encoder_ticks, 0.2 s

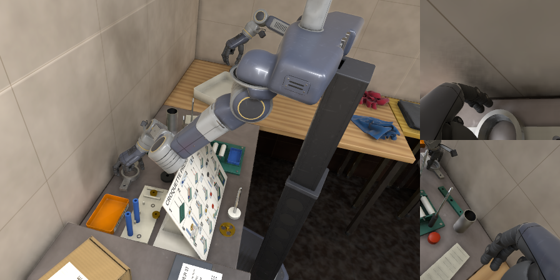R joints 91 77 -80 92 105 -75 -48, 422 -401 1158, 0 0 -100, 71 70 0, 27, tips 15 26 124, 24 68 126, 6 68 125, -10 40 66, -22 39 60. L joints 25 43 -91 54 10 -72 109, 541 210 830, 0 0 -100, -59 -81 0, 89, tips 15 5 124, 24 -98 125, 7 -99 125, -10 -40 66, -21 -39 60. Torso joints 756. Base. Camera -123 825 1744, 34 -69 -63, -85 -52 10
3086,2929,1140,3093,3238,1199,1507,27,15,26,124,24,68,126,6,68,125,-10,40,66,-22,39,60,2330,2541,1009,2665,2166,1231,3290,89,15,5,124,24,-98,125,7,-99,125,-10,-40,66,-21,-39,60,756,0,0,2048

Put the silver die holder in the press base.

3086,2929,1140,3093,3238,1199,1507,27,15,25,124,24,68,126,6,68,125,-10,40,66,-21,39,60,2315,2534,1014,2638,2162,1249,3297,89,15,5,124,24,-98,125,7,-99,125,-10,-40,65,-21,-39,60,756,0,0,2048
